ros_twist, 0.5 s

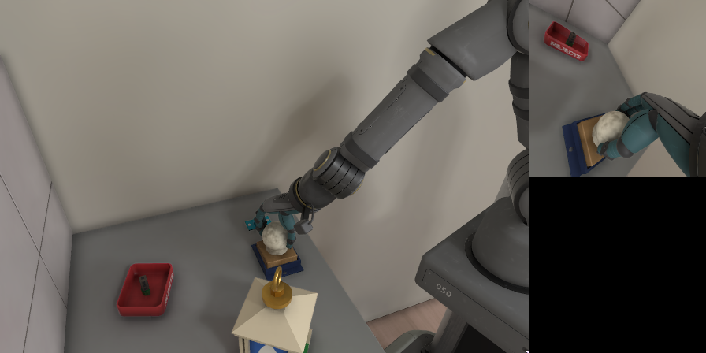R 342 -305 62, 1 0 -100, 27 -96 1, 49, tips 13 8 105, 18 69 105, 3 70 105. Base. Camera 672 115 580, -48 -66 -58, -81 59 -1

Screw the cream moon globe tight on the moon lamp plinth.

twist: {linear: {x: -0.001, y: -0.001, z: -0.001}, angular: {x: 0.00, y: 0.01, z: -1.70}}
gripper: {position: 0.034}
thumb: {thumb_x: 0.000, thumb_y: 0.000, thumb_z: 0.000}
index: {index_x: 0.000, index_y: 0.000, index_z: 0.000}
middle: {middle_x: 0.000, middle_y: 0.000, middle_z: 0.000}
cmd_vel: {linear: {x: 0.000, y: 0.000}, angular: {z: 0.000}}
